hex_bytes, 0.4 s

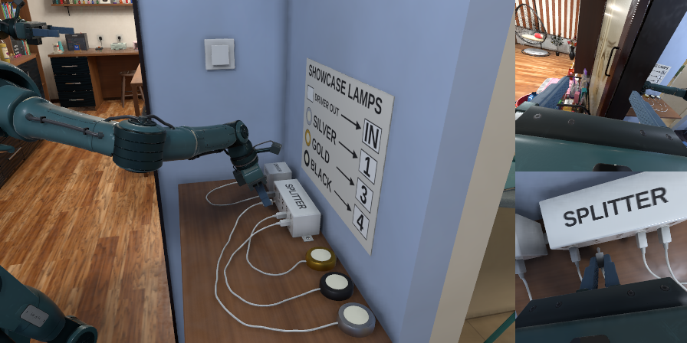R 20 499 908, 39 92 7, 20 -2 -98, 12. L -639 104 1331, 100 7 5, 5 -1 -100, 110. Base. Camera 1400, 0 42 91, 100 0 0

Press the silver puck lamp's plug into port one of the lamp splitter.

8A180484E800800800FEE800800800800800800000800800800
